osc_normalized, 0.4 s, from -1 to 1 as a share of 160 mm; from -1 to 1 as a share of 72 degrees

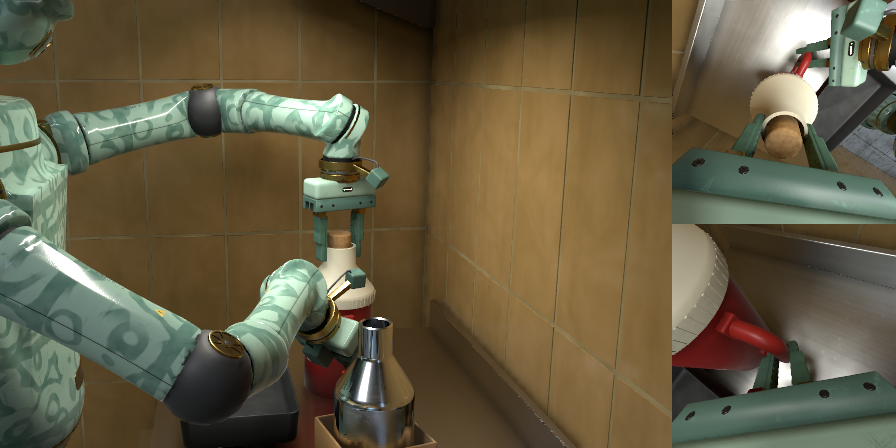R 554 41 77, 53 42 -73, 61 -79 -1, 15. L 546 139 237, -1 1 -100, -95 -31 1, 53. Base. Camera 303 -997 534, 20 96 -21, 98 -20 1

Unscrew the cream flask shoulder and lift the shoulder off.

[0.000, 0.000, 0.000, 0.000, 0.000, 0.000, 1.00, -0.004, 0.000, 0.005, 0.000, -0.003, 0.709, 0.22, 0.000, 0.000, 0.000]
